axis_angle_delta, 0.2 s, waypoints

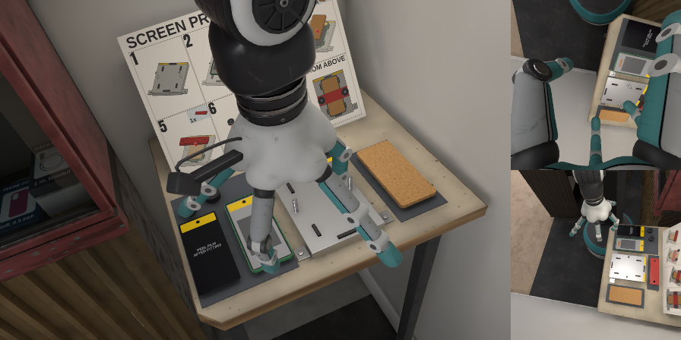R 503 64 215, 0 0 -100, 68 74 0, 105, tips 0 -65 147, 113 -37 129, 34 47 147, -34 47 147, -113 -37 129. Camera 423 -204 575, 13 69 -71, 92 -35 -17

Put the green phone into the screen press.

position: -0.3 3.5 -3.0; rotation: 0.00 -0.01 -1.00 13.5; gripper: 9.5; thumb: 0.0 0.8 0.0; index: 0.0 0.0 0.0; middle: -0.3 -0.4 0.0; ring: 0.3 -0.4 0.0; little: 0.0 0.0 0.0
